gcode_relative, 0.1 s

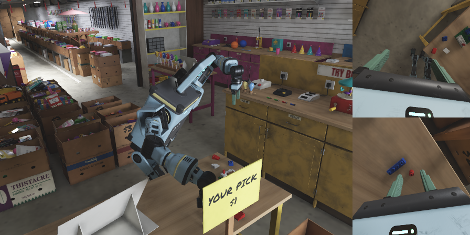R 513 -590 57, 0 0 -100, 49 -87 0, 46. L 433 248 362, 1 0 -100, 0 -100 0, 110. Base. Camera 842 -1535 984, -41 83 -38, 90 43 -4

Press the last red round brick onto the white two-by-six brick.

G4 P0
